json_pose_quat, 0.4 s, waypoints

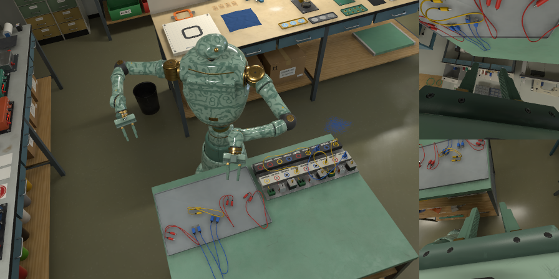R 461 -379 241, 57 42 -71, 58 -82 -1, 40. L 599 207 194, 82 4 -57, -5 100 -1, 40. Base. Camera 1516 438 1640, -61 -21 -77, -22 97 -9
{"right": {"position": [0.461, -0.379, 0.241], "rotation": [0.121, -0.882, -0.279, -0.361], "gripper": 0.040}, "left": {"position": [0.599, 0.207, 0.194], "rotation": [0.463, -0.026, 0.886, 0.009], "gripper": 0.040}, "base": [0.000, 0.000, 0.000]}

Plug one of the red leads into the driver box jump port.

{"left": {"position": [0.624, 0.202, 0.069], "rotation": [0.462, -0.026, 0.886, 0.010]}}
